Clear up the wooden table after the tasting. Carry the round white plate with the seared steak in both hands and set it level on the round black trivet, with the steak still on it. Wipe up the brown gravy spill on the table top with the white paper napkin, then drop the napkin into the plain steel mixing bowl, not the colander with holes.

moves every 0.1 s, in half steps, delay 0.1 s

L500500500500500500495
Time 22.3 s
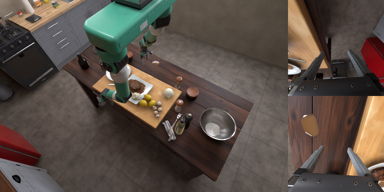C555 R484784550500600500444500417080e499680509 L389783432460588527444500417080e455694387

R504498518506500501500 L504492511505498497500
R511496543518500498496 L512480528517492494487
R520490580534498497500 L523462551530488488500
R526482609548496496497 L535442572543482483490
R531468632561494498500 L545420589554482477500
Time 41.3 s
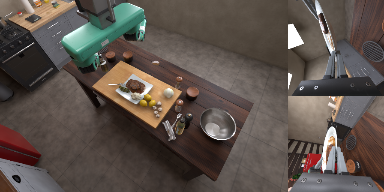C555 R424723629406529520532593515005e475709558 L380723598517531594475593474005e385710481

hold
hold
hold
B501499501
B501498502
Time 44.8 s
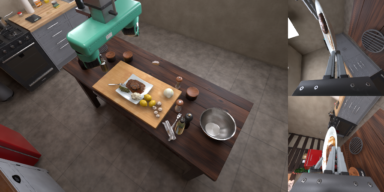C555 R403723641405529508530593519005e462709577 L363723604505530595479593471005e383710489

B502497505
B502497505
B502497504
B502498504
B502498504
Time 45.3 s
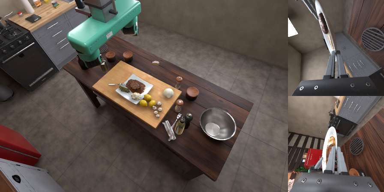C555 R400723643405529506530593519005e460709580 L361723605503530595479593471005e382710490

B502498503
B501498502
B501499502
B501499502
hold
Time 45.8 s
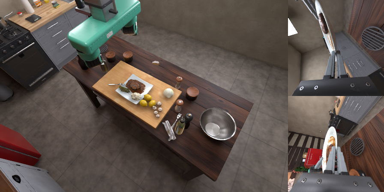C555 R398723644405529505530593520005e459709581 L359723605502530595480593471005e382710491

hold
B501499502
B505493512
B514483528
B523473544
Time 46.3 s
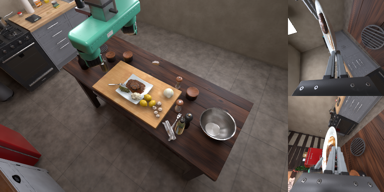C555 R394723645404530503529593520005e457709583 L356723606500531595481593470005e381711492

B527469551
B524472547
B517480533
hold
hold
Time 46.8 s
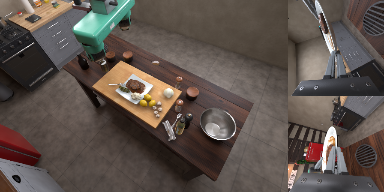C555 R366723655405529488526593525005e438709604 L334722611485530594485593468005e377710501

hold
hold
hold
hold
R500500500500500500500 L500500500500500500500
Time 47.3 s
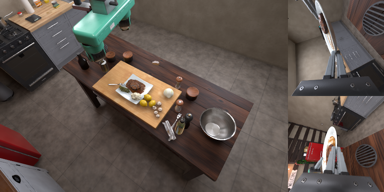C555 R367723654405529489526593524005e437709604 L335723610486530594485593468005e377710501

R500506500e500506500 L500506500e500506500
R500514500e500516500 L500516500e500516500
R500526502e500528500 L500528502e500528502
R498540502e500542500 L500540502e500540502
R500550502e500550500 L498552502e500550502
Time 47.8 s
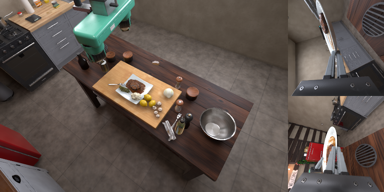C555 R367726654405529488526594523005e438711604 L335725610486530594487594468004e377713501

R500562502e500556500 L498564502e500556500
R500566500e500560498 L500568500e500558500
R500564500e500558498 L500564500e500556500
R500558500e500556500 L500558500e500554500
R498552502e500554500 L498552502e500552502
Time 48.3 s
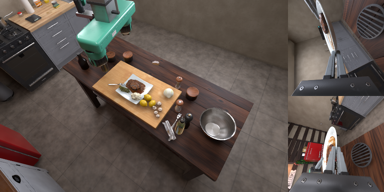C555 R367738654405529488526594523005e438722604 L335738610486530594487594469004e377724501

R498552502e500554500 L498554502e500554502
R498554502e500556500 L498554502e500554502
R500556502e500558500 L500558500e500556502
R500554502e500558500 L500556500e500556502
R500554502e500558500 L500556500e500556502
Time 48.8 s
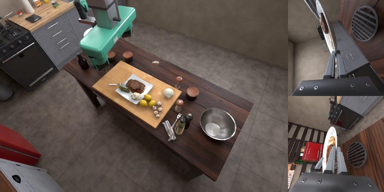C555 R367750654405529488525594523005e437733604 L335749610486530594487594468004e377735501

R500554502e500558500 L500556502496500506500e500556502
R500556502504500498500e500558500 L500556502e500556502
R500554502e500558498 L500556502e500556502
R500556500e500558498 L498558500e500554502
R498554500e500556498 L498556500e498552500
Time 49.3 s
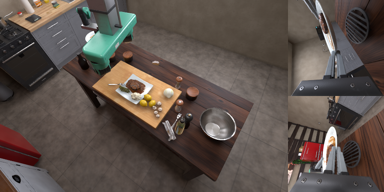C555 R367761655405529488525594524005e438745604 L335761610485530594486594468004e377747501

R498552500e500554498 L498552500e498552500
R500552502504500498500e500554500 L498552502e500552502
R500552502e500554500 L500552502e500552502
R500552502e500554500 L500552502e500552502
R500546502e500552500 L500546502e500552502
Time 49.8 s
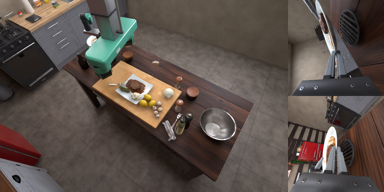C555 R367772654405529488526594524005e437756604 L335772610485530594486594468005e377757501

R500536502e500550500 L498538502e498548502
R500524502e500536500 L498524502e498534502
hold
hold
L498502500496500504500
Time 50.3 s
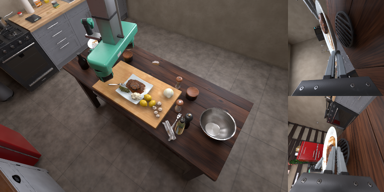C555 R367778654405529489526594524005e438764604 L335778610485530594486594468005e377766501

hold
hold
hold
L500500502
R498506500504500496500 L498508500
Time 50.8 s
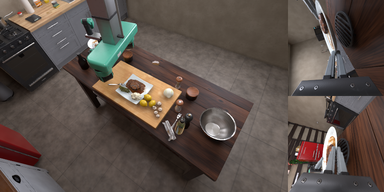C555 R367778654405529489526594524005e437765604 L335778610485530594486593468005e377766501

R496522498 L498524498
R496538496502498494500 L496538494496500502500
R496548496 L498548494494500502500
R498550496 L498550496
R498548498 L498548498496500502500
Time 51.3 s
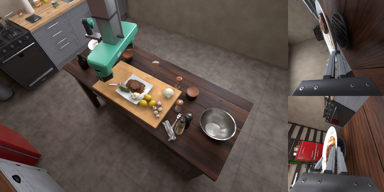C555 R366784654406530488527593524005e437765603 L335784609485531594486593467005e377767500

R498544500 L498544498496500502500
R498536500502500496500 L498538500
R498526502 L498528502496500502500
R500520502 L498522502494500502500
R500514502502500496500 L498514502494500502500
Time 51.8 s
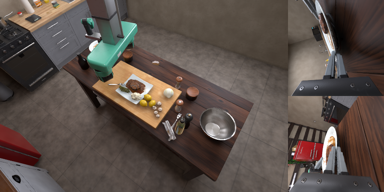C555 R366792653406531488528593523005e437765603 L334791609485532594487593466005e377767500

hold
hold
L500504502
hold
hold
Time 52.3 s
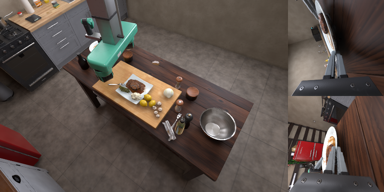C555 R366793653406532488529593523005e437764604 L334793609486533593488593466005e377767501

R498504502500500500517 L500504502500500500517
hold
hold
hold
R500500500 L498500500
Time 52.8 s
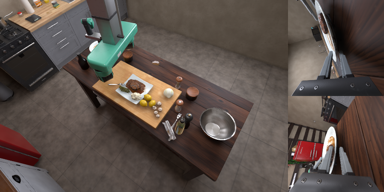C555 R366793654406532487528593523022e437764604 L335793609486532594488593466022e377767501

hold
hold
hold
R508498502 L500498494
R522492502 L504492480
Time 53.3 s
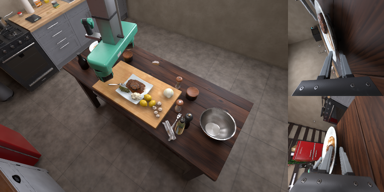C555 R366793654406532488529593523022e437764604 L334793609486533593488593466022e377766501

R536488504 L506488464
R546484506 L508484454
R546482506 L506482454
R538480504 L504480464
R526480502 L504480476
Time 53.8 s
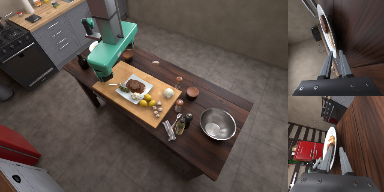C555 R373791655406532488529593523022e440765604 L335790602485533593488593465022e379773495

L502488486
R506494500
hold
hold
hold
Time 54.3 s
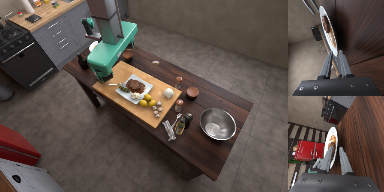C555 R376789655406532488529593523022e442765604 L336788599486533593488593466022e380775493

R500496500 L500496500
R500490500e500490502 L500490500e498490500
R500480500e500480502 L500480500e498480500
R500472500e500468502 L500472500e500470500
R500462500e500460500 L500464500e500460500
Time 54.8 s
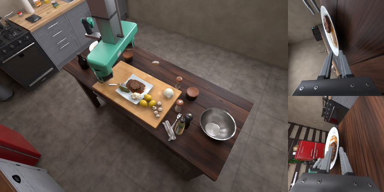C555 R376787655406532488529593523022e442764604 L336786599486533593488593466022e380774493

R500454500e500452500 L500454500e500452500
R500444500e500446500 L500444500e498446500
R500436500e500444500 L500436500e498442502
R500432500e500442500 L500430500e498440502
R500434500e500442500 L500434500e498440502
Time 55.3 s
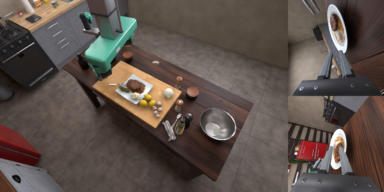C555 R376776655406532488529593523022e442754604 L336776599486533593488593466022e380764493

R500436500e500442500 L500436500e498440502
R500440500e500442500 L500440500e498442500
R500442500e500442500 L500440500e500442500
R500442500e500442500 L500442500e500442500
R500442500e500442500 L500442500e500442500
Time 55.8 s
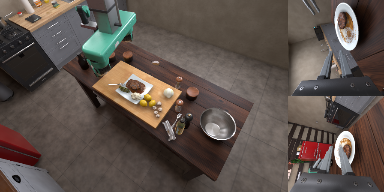C555 R376763655406532488529593523022e442743604 L336763599486533593488593466022e380752493

R500444500e500442500 L500444500e500442500
R500442500e500442500 L500442500e500442500
R500444500e500442500 L500444500e500442500
R500442500e500442500 L500442500e500442500
R500440500e500442500 L500440500e500442500
